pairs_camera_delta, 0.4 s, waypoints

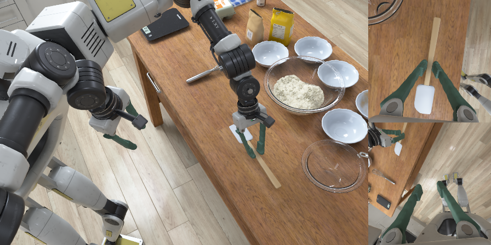R -127 29 909, 25 41 88, -34 89 -31, 42. L 237 96 1188, 24 83 51, -91 37 -19, 15. Camera 1087, -9 -60 -79

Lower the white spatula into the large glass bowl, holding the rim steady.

R: position x=+32 y=+39 z=+57 rotation rx=+21.9 ry=+15.0 rz=-4.4 | L: position x=-15 y=-38 z=-36 rotation rx=+1.2 ry=+15.2 rz=+20.4 grip=-15
